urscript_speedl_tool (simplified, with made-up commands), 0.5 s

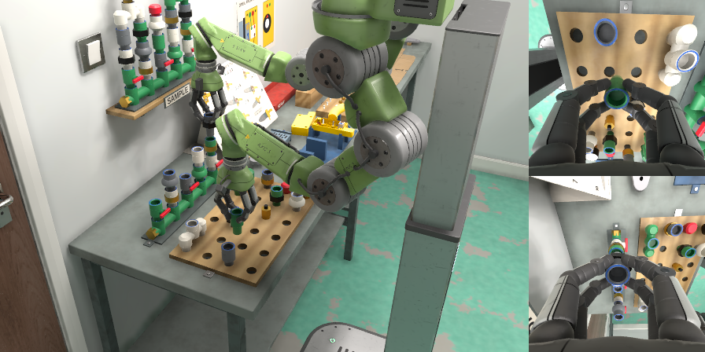R -169 674 1440, 0 100 0, 90 0 -44, 9, tips 19 -12 146, 18 14 146, -18 15 146, -18 -14 146. L -74 804 1110, 0 100 0, -90 0 44, 15, tips 19 15 146, 18 -16 146, -18 -14 146, -18 14 146. Base. Camera 904, 0 53 85, 100 0 0

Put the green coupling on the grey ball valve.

right: speedl(in_tool([0.000, -0.001, 0.001, 0.00, 0.00, 0.00]), a=5)
right: rq_move(255)
right: set_thumb([0.000, 0.000, 0.000])
right: set_index([0.000, 0.000, 0.000])
right: set_middle([0.000, 0.000, 0.000])
right: set_ring([0.000, 0.000, 0.000])
left: speedl(in_tool([-0.088, 0.194, -0.073, 0.00, 0.00, 0.00]), a=5)
left: rq_move(255)
left: set_thumb([0.001, -0.003, -0.001])
left: set_index([0.000, 0.005, -0.001])
left: set_middle([0.000, 0.002, -0.001])
left: set_ring([0.000, -0.004, -0.002])
set_base([0.000, 0.000, 0.000])
